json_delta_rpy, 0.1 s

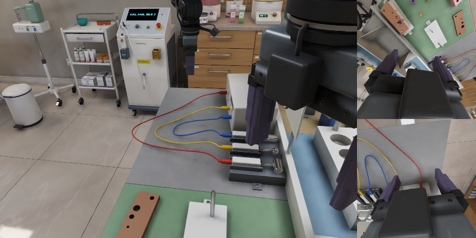R 75 -279 160, 0 0 -100, -57 -82 0, 94. L 388 402 359, 0 0 -100, 0 -100 0, 94. Base. Camera 584 513 540, -41 -73 -55, -86 51 -4

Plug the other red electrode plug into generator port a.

{"done": true}
